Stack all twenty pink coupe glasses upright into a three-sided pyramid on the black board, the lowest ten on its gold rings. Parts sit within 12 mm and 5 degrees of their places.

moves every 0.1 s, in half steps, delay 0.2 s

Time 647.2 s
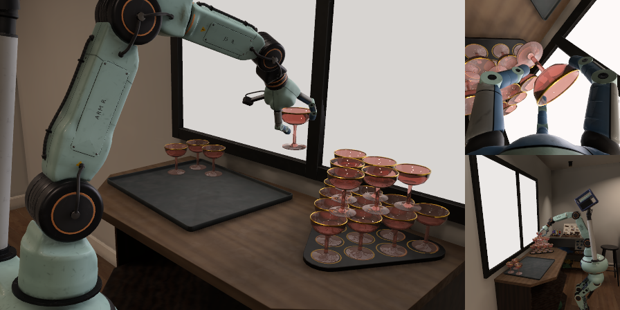C516 R550566558538576553545435562079t500468647i550526648m453527648e453503481

R579486436498508499500
R584490435498508499500
R585494438500508500500
R586496442501506498500
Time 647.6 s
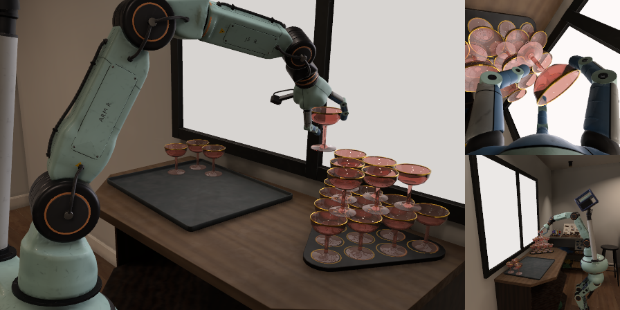C516 R566564546540576551547435560079t500468647i550526648m453527648e463507480

R586498448501506498500
R585502452501506498500
R577506466501506498500
R564508479
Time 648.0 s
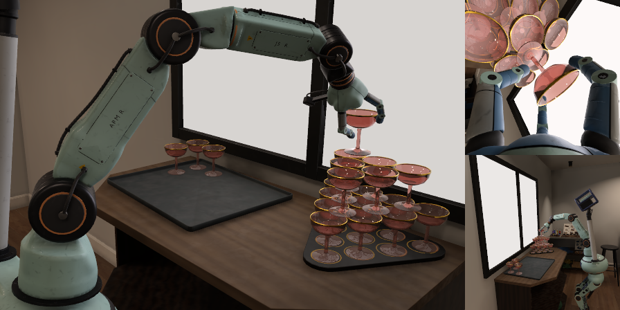C516 R585563533543576549550435557079t500468647i550526648m453527648e476515479

R548508493500504500500
R531506501
R515504505
R507500504
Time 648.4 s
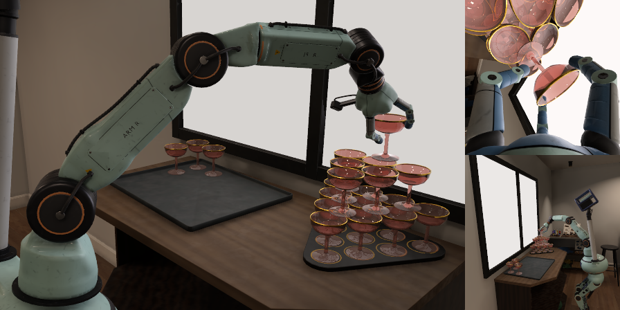C516 R598565529544576547552436556079t500468647i550526648m453527648e487524479

R501500502501500498500
hold
R500498500
R500498500
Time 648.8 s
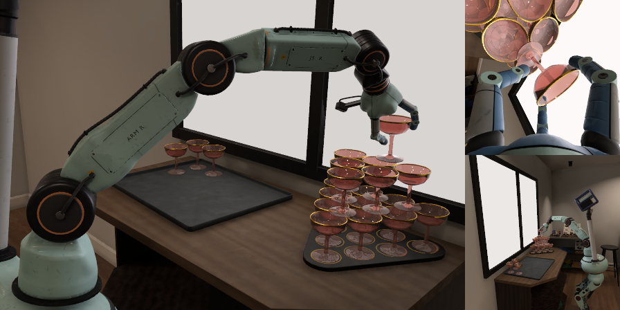C516 R599565530544576548552435556079t500468647i550526648m453527648e487525480

R500500500
R501504502
R503508505
R507514506
